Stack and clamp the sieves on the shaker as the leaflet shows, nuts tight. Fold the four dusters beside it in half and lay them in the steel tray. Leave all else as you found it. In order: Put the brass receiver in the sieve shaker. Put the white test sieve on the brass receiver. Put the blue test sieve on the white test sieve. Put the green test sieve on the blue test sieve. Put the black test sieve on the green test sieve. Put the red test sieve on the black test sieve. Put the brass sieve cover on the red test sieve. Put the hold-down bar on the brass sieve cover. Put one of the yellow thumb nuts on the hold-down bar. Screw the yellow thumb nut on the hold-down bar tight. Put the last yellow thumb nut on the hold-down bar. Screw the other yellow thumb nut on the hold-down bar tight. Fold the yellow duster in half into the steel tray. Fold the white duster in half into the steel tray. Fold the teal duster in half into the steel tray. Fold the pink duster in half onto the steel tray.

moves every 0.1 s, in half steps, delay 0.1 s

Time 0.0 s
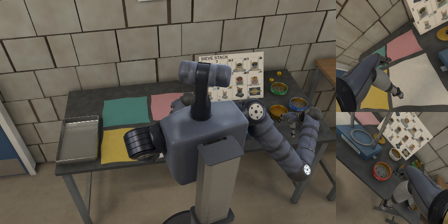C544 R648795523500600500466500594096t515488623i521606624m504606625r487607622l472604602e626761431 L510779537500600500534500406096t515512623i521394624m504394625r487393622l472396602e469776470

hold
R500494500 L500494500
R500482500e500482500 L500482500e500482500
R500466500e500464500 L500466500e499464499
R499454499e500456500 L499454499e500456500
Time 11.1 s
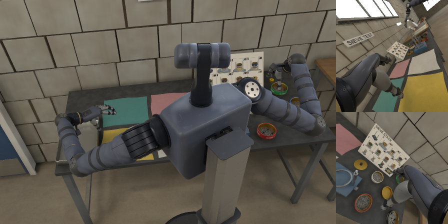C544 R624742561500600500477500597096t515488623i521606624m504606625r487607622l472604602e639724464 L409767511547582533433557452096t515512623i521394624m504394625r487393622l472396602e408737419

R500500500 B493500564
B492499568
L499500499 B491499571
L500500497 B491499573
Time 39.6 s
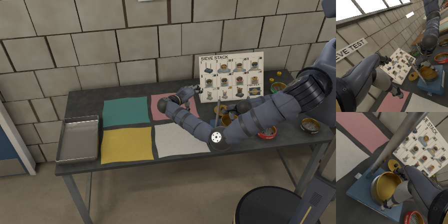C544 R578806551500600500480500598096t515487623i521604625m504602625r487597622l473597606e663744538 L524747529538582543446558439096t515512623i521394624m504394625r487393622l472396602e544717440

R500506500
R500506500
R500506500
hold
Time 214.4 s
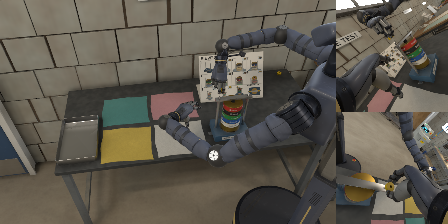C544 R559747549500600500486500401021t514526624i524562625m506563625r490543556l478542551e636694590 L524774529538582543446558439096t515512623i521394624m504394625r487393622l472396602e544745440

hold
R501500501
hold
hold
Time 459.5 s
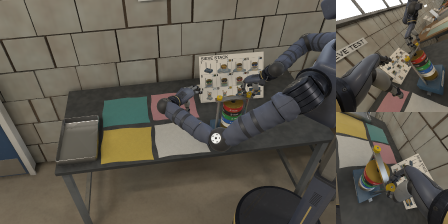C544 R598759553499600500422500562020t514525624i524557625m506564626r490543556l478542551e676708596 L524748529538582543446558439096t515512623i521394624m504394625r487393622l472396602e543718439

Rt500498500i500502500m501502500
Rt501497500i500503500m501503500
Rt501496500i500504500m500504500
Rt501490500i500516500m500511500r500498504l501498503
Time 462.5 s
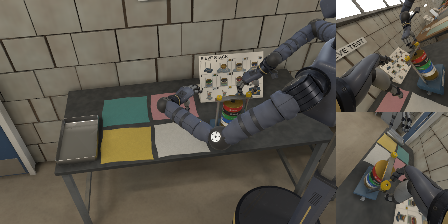C544 R598759557500600502400500499042t515519624i519579625m506574625r490541566l478539559e686693603 L524748530538582543446557438096t515512623i521394624m504394625r487393622l472396602e543718439

Rt500504500m500495500
hold
R504498472t500504500i505502500m500495500
Rt500504500m500495500
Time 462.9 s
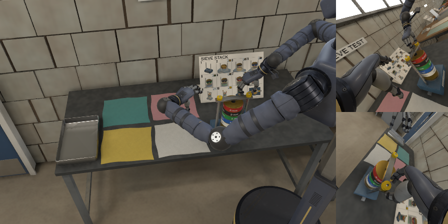C544 R598759557500600502400500499037t515523624i518580625m506570625r490541566l478539559e686693603 L524748530538582543446557438096t515512623i521394624m504394625r487393622l472396602e543718439

Rm500495500
Rt500504500i505502500m501495500
Rt500504500m501495500
Rm501495500
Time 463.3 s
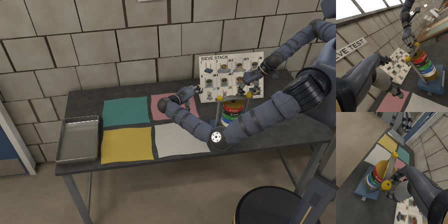C544 R598759557500600502400500498031t515527624i518581625m506564625r490541566l478539559e686693603 L524748530538582543446557438096t515512623i521394624m504394625r487393622l472396602e543718439

Rt500499500m500495500
Ri506502501m500495500
Rm500495500
Ri506502500m500495500
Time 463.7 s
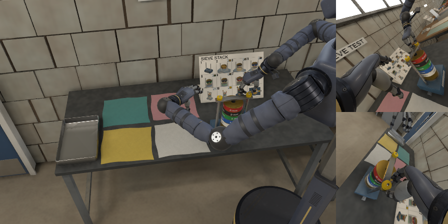C544 R598759557500600502400500498028t515527624i518581625m506558626r490541566l478539559e686693603 L524748530538582543446557438096t515512623i521394624m504394625r487393622l472396602e543718440

Rm500495500
hold
Rt501512497i505496500m500495497r500500499l501500499
Rt502524492i505489499m499491494r500500497l501500497
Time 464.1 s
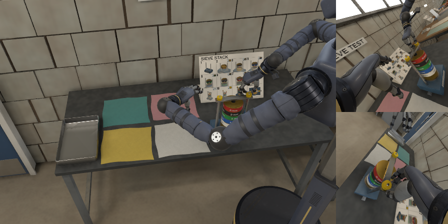C544 R598759557500600502400500498026t515526624i518582625m506553626r490541566l478539559e686693603 L524748530538582543446557438096t515512623i521394624m504394625r487393622l472396602e543718439

Rt504532487i504484498m499488492
Rt504530488r500500497
Rr500500497l501500498
Rm500499500l501500498
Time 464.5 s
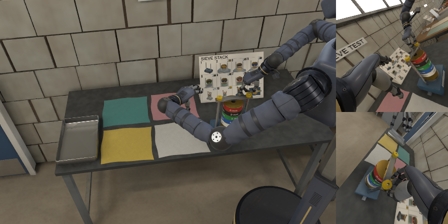C544 R599759557500600501400500498015t514532623i517582625m505541618r490541563l479539557e686693603 L524748530538582543446557438096t515512623i521394624m504394625r487393622l472396602e543718439

Rr500500497l500500498
Rl500500498
R494496473497500500500r500501497l500500498
R494498473497510500500
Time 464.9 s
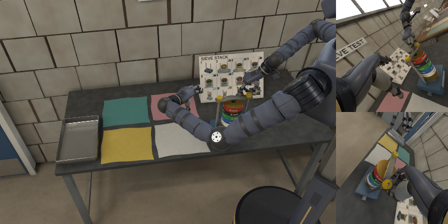C544 R599759557500600501400500498014t515532623i517581625m505541619r490540559l479539554e687693603 L524748530538582543446557438096t515512623i521394624m504394625r487393622l472396602e543718440

R493496474496516501500r500501498l500501498
R493496474496520501500
R491496475497520500500
R493496477497518500500r499501499l500501499
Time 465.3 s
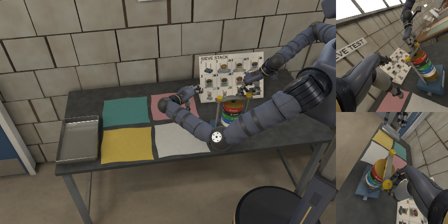C544 R599759557500600501401500515011t511534623i520577625m505543619r490541557l479540552e685697602 L524748530538582543446557438096t515512623i521394624m504394625r487393622l472396602e543718439

R493496477497510503500t507529488i502486498m500494498
R491496478l500501499
Rm500493497r500501499
Rt508530487i502486497m500492496
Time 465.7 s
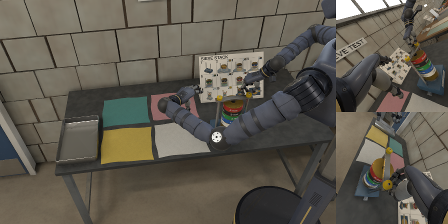C544 R599759557500600501403500522009t511534623i521574625m505542621r490543556l478542551e685698601 L525748530538582543446557438096t515512623i521394624m504394625r487393622l472396602e543718439

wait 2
Rt507526490i501489498m500496498r500500501l500500501
Rt505509497i501495499m501512503r500499504l501499503
Rt504488501i502503500m501526505r500498509l501498507
Rt504480501i502506500m501536504r500499506l500498504
Rt506477501i503507501m501528502l500499502
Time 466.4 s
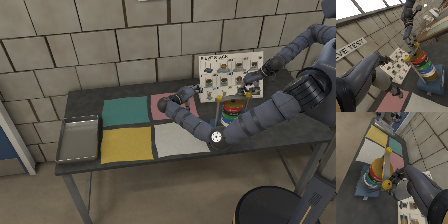C544 R599759556500600501403500522021t511530623i520574625m506558625r490541562l479540555e685698601 L524748530538582543446557438096t515512623i521394624m504394625r487393622l472396602e543718439

Rt504484500i503506501r500500502l500500502
Rt501495500i504502501
Rt499501500m500501500r500500502
Ri505500500r500500501l500500502
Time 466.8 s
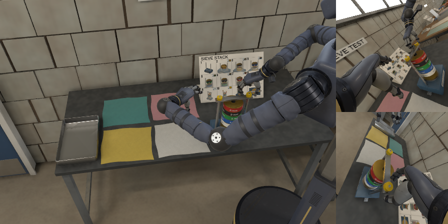C544 R598759556500600501403500523054t516512624i520582626m506580625r490541565l478539558e684699601 L524748529538582543446557438096t515512623i521394624m504394625r487393622l472396602e543718439

Ri505499499r500499501
Ri505498499l501500501
Ri506497500
hold
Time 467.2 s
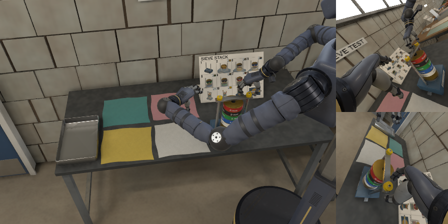C544 R598759556500600501403500523052t515514624i521582625m506580625r490540566l479539559e684699601 L524748529538582543446557438096t515512623i521394624m504394625r487393622l472396602e543718439

R499494484i506496500
R500490482i506496500
R498486480497492500500i506495500
R498484480497486500500
